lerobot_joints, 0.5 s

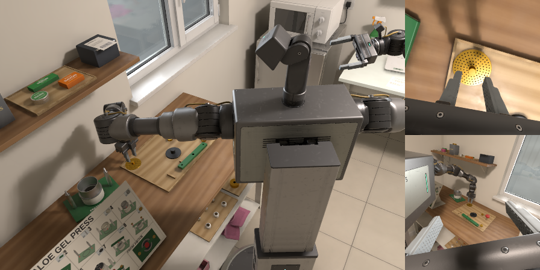R joints 48 66 -7 126 -47 49 -107, 374 -235 556, -4 99 -15, 92 10 38, 110. L joints 39 78 -59 74 -69 -4 -37, 362 671 62, 0 0 -100, 87 -49 0, 37. Torso joints 847. Base. Camera -723 218 1156, 74 6 -66, 2 -100 -7
{"right_j1.pos": 48.5, "right_j2.pos": 66.1, "right_j3.pos": -6.7, "right_j4.pos": 125.9, "right_j5.pos": -47.1, "right_j6.pos": 49.3, "right_j7.pos": -106.9, "right_grip.pos": 100, "left_j1.pos": 39.3, "left_j2.pos": 78.1, "left_j3.pos": -58.9, "left_j4.pos": 74.4, "left_j5.pos": -69.3, "left_j6.pos": -3.6, "left_j7.pos": -36.7, "left_grip.pos": 34, "t1.pos": 846.8, "forward.pos": 0.0, "left.pos": 0.0, "turn_left.pos": 0.0}

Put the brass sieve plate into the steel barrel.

{"right_j1.pos": 48.7, "right_j2.pos": 66.1, "right_j3.pos": -6.6, "right_j4.pos": 125.9, "right_j5.pos": -47.1, "right_j6.pos": 49.3, "right_j7.pos": -106.6, "right_grip.pos": 100, "left_j1.pos": 39.6, "left_j2.pos": 75.5, "left_j3.pos": -64.3, "left_j4.pos": 70.6, "left_j5.pos": -64.0, "left_j6.pos": -2.8, "left_j7.pos": -37.8, "left_grip.pos": 34, "t1.pos": 845.7, "forward.pos": 0.0, "left.pos": 0.0, "turn_left.pos": 0.0}
